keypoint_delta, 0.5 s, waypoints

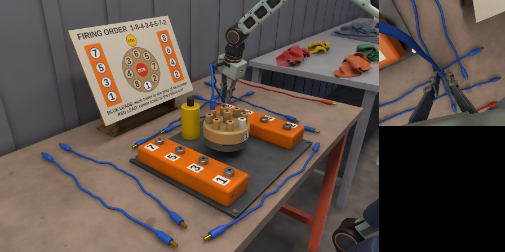R 144 471 1193, -8 96 28, -65 -26 72, 16. Base. Camera 1311, 0 45 89, 100 0 0

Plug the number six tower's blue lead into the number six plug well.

R569380372481496508516503494 B500500500
